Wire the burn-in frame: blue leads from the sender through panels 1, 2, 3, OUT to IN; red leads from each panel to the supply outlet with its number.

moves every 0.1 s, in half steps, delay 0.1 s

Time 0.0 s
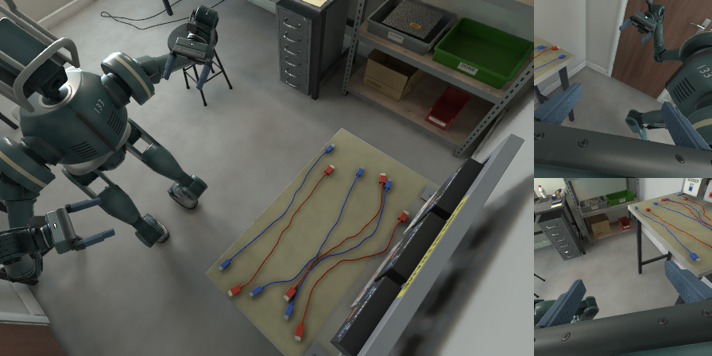C561 R374688329576540551558492419110e289727304 L421666427461539417409497541110e418705511

hold
B502501500
B507504499
B514509498
B521513498
B528517497
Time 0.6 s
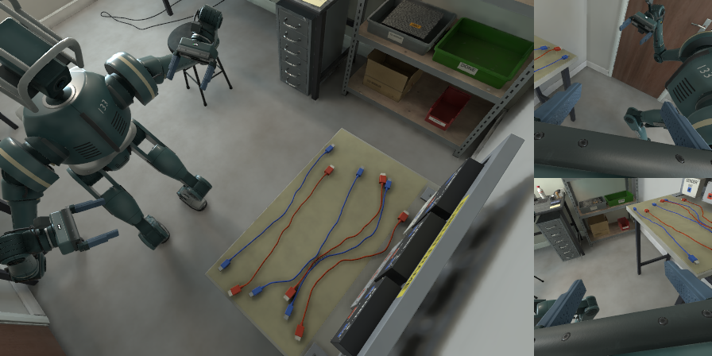C561 R378688328576540551558492419110e292727304 L425665427461539417409498541110e422705510

B534520497
B540524496
B545527495
B549530494
B553532494
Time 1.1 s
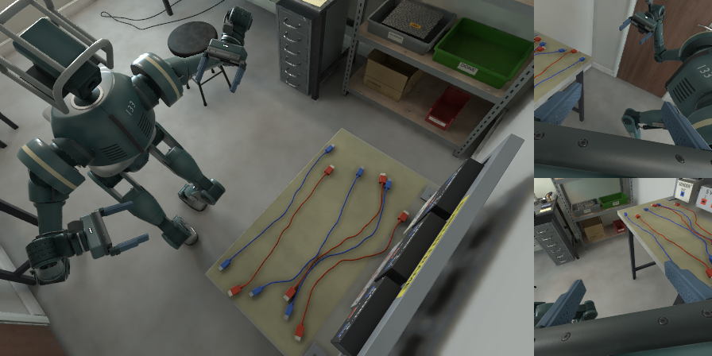C561 R402688324577540550557492418110e313727302 L450666422460539417410498543110e446705506

B555533495
B558535494
B560536494
B561536494
B560536494
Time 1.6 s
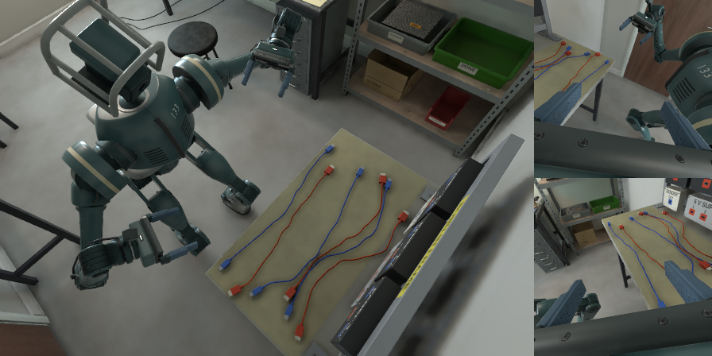C561 R436688318578540548555492417110e346727297 L487666414458539418411498545110e483705498

B558534493
B556533494
B553532494
B550530495
B545527495
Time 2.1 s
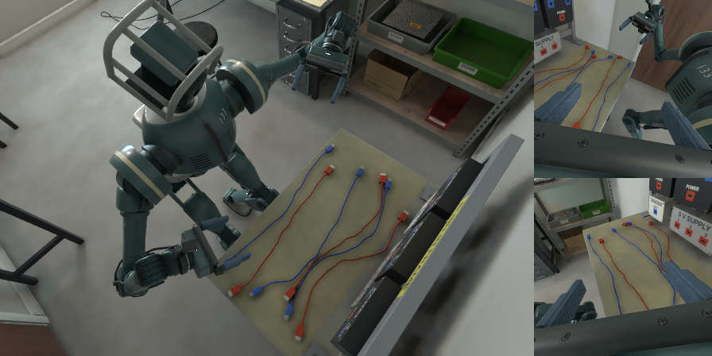C561 R470688310579540546553493415110e380727292 L523666406456539419412497547110e522704490

B540524496
B535521496
B529517497
B522514498
B515510499
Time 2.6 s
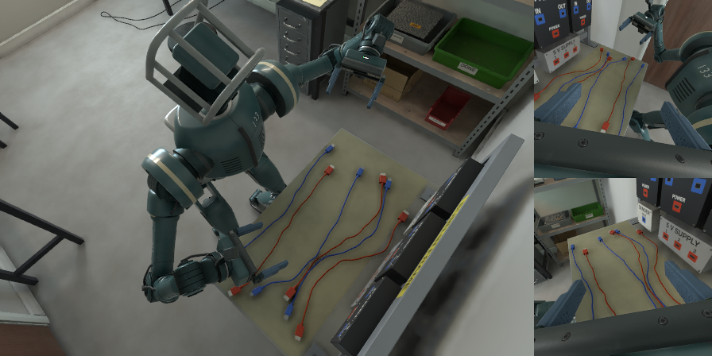C561 R491688305580540545552493415110e402727288 L545666400455539420412497548110e547704484

B508505499
hold
hold
hold
hold
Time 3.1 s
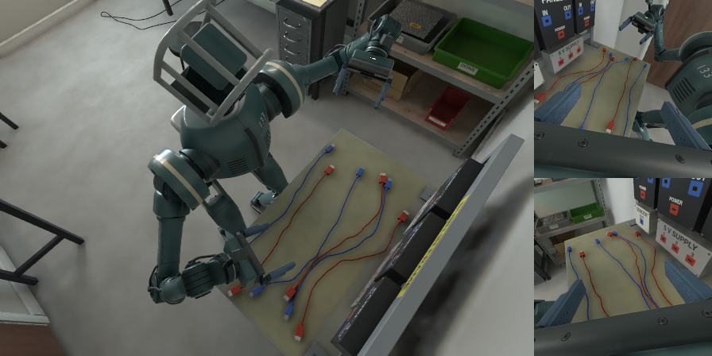C561 R494688305580540545551492415110e407727287 L548666399455539420412497548110e552705482

hold
R500498500 L500498500
R500492500e500492500 L500492500e500492500
R500482500e500480500 L500482500e500482500
R500472500e499470501 L500470500e500472500
R500462500e500462500 L500462500e500462500
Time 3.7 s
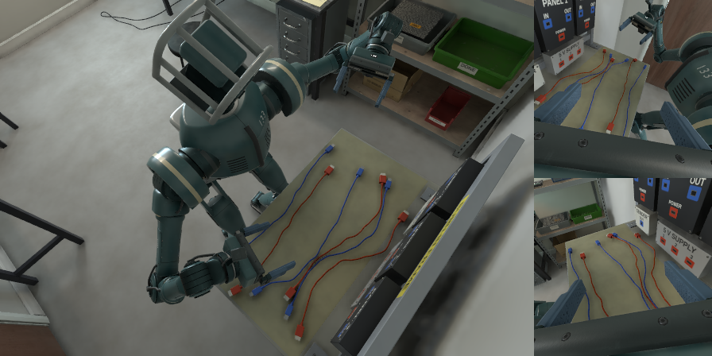C561 R494685305580540545551492415110e407725287 L549663399455539420412497548110e552702482

R500454500e503456497 L500454500e501454501
R500450500e503452494 L500450500e503450503
R500454500e501456496 L500454500e501454501
R500460500e500460500 L500460500e500460500
R500460500e500462500 L500460500e500462500
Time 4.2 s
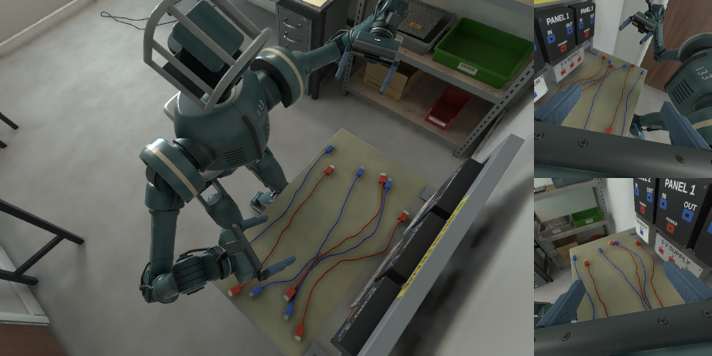C561 R494673305580540545551492415110e407713286 L548650399455539420412498548110e553690483

R500462500e499462501 L500462500e500464500
R500460500e500460500 L500462500e500462500
R500462500e499462501 L500462500e500462500
R500460500e500460500 L500460500e500460500
R500462500e501462501 L500462500e500462500
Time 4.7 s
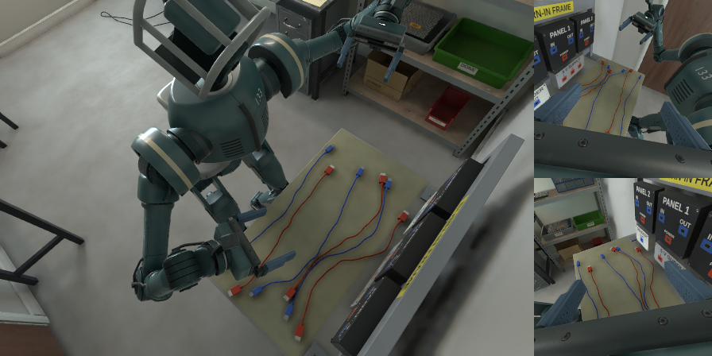C561 R494662305580540545551493415110e407702286 L549639399455539420412497548110e553679483

R500460500e500460500 L500460500e500460500
R500458500e500458500 L500458500e500458500
R500458500e500458500 L500458500e500458500
R500460500e500460500 L500460500e500460500
R500460500e500460500 L500460500e500460500
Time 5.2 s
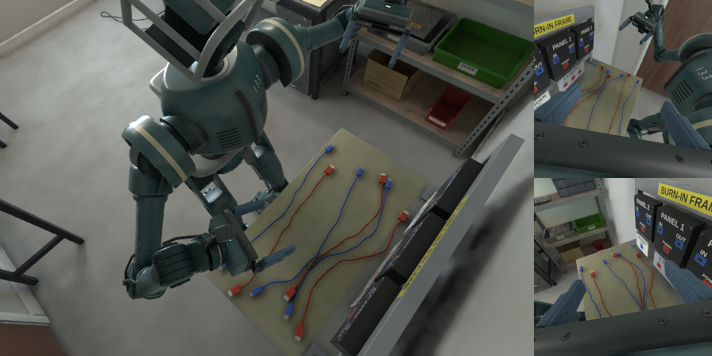C561 R494650305580540545551492415110e408691286 L548628399455539420412497548110e553668483

R500462500e499462501 L500462500e500462500
R500462500e499462501 L500462500e500462500
R500460500e500462500 L500460500e500462500
R500462500e500462500 L500462500e500462500
R500464500e499464501 L500464500e500464500
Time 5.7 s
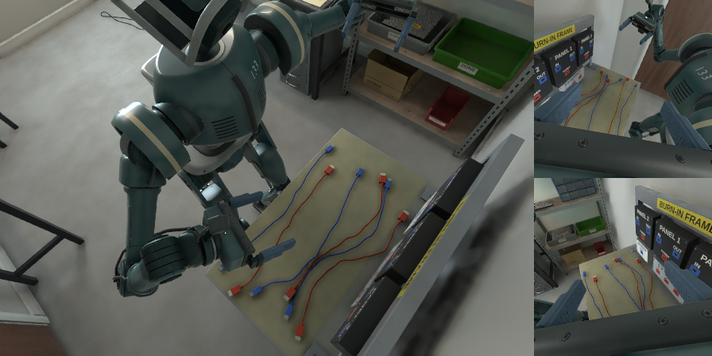C561 R494639305580540545551492415110e407680286 L548617399455539420412498548110e553657483

R500468500e499466504 L500468500e499468499
R500476500e497472509 L500476500e497476497
R500486500e497484506 L500486500
R500496500
hold
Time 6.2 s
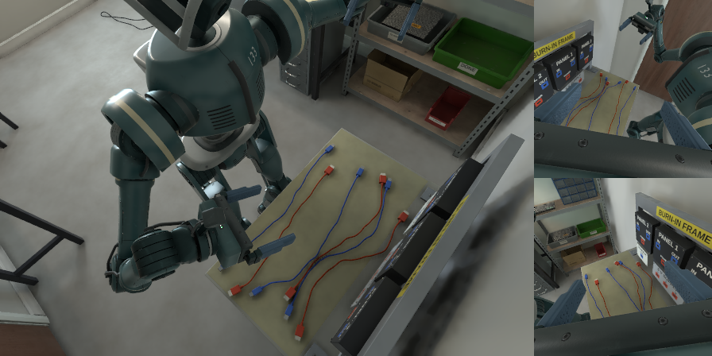C561 R494633305580540545551492415110e407672287 L548611399455539420412497548110e552650482

hold
hold
R500492506503498497460 L499500493500500500460
R499486513508494494460 L500502483499500501460
R494476523517490489460 L500504472496498501460
R492466531523486486460 L500504463494496503460
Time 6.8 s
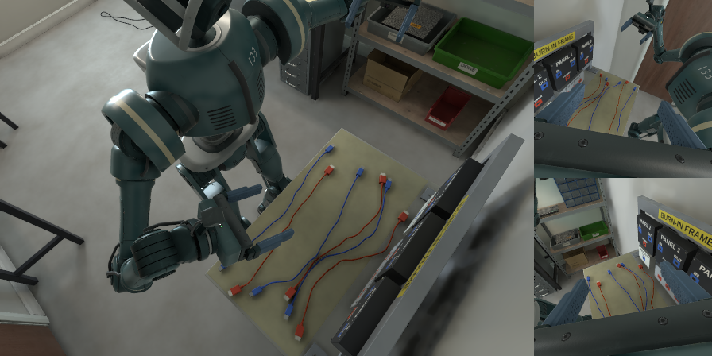C561 R494632306580537547553494415096e408673288 L548611397454539420412497548097e553649483

R489458534527484484460 L500506458494496503460
R486456531528484483460 L500508455494496503460
R483456528528484483466 L501512453493494504464
R480456526528484483500 L503514455494494506500
R479454519530484484500 L503516458494494506500
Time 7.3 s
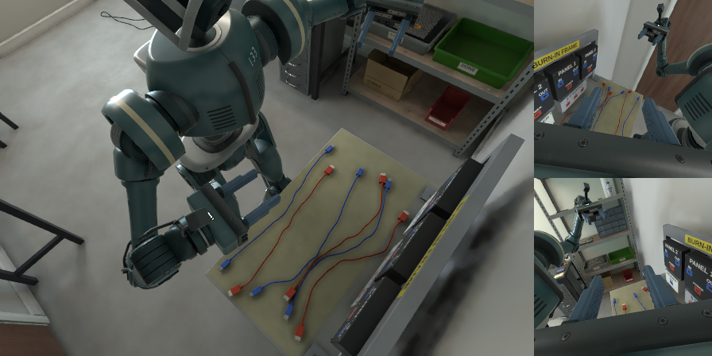C561 R491621314576511564564505423051e413679292 L548613386457533416411497545052e553647483

R479456513531486486500 L503518458493494504500
R477458509532486487500 L504520459493492504500
R479460504532486487500 L505522460494490506500
R480460497534488488500 L507524462494490506500e499488504
R482462493535488493500 L508526463496490504500e501488501
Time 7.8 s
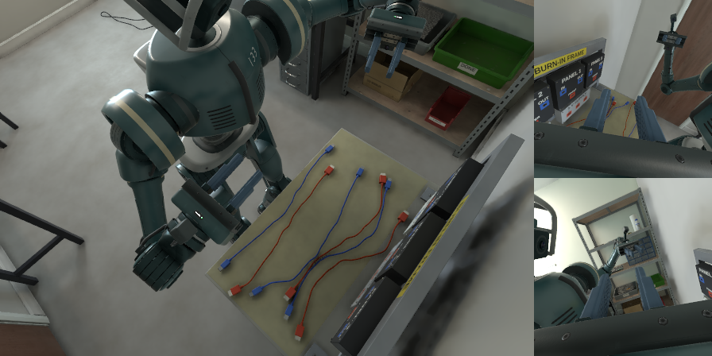C561 R485609318566481573575517436035e419685298 L549619374461526412408495539034e554646483

R484464487535488496500 L510530465496490504500e501496501
R489468483535490498500 L513532467494488506500
R493472479535492501500 L515534470496488507500
R498476476537492503500 L514534474496488507500
R505480472537492505500 L515534476496486507500
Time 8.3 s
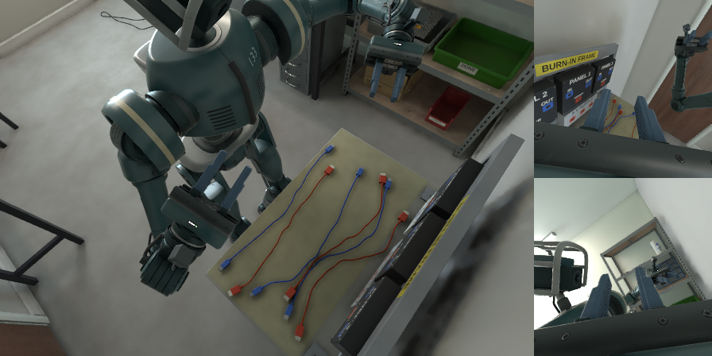C561 R481600314558455568581533452035e422689303 L552627364469520407405491530034e554645483

R511482469534494508500e506506511 L517538477496486507500
R514486466534494511500 L517540480497486506500
R518490467534494511500 L517540483499486507500
R524494467534496514500 L518540484499486507500
R529496464534496514500 L520542486499486507500
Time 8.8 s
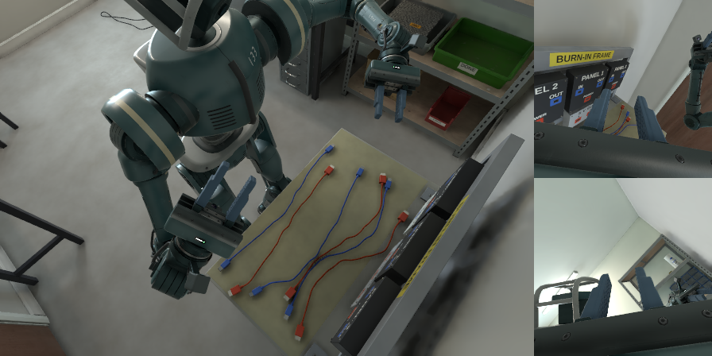C561 R484595305559439553580553471035e422691306 L557637359480516403403486518034e553647483

R532500464533496515500 L518544490499486507500
R535504464533498518500 L517544491499486507500
R538508467533500518500 L514544491499486507500
R541512467533500518500 L511542491499486507500
R545516469531500520500 L511544491499486507500
